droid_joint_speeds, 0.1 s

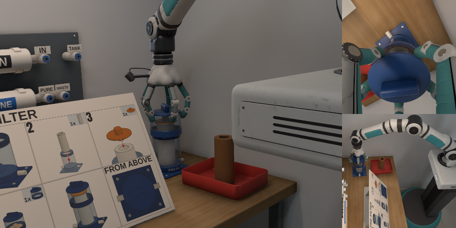R joints 12 58 64 0 59 75, 731 -141 171, 0 0 -100, 5 -100 0, 86, tips 0 -50 146, 49 -15 146, 30 42 146, -30 41 146, -48 -16 146. Torso joints 840. Camera -153 575 403, 75 -63 -20, -65 -76 -4

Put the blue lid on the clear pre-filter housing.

[0.00, 0.02, -0.03, 0.01, 0.03, 1.93, 0.55, 0.000, 0.000, 0.000, 0.000, 0.000, 0.000, 0.000, 0.000, 0.000, 0.000, 0.000, 0.000, 0.000, 0.000, 0.000, 0.000]
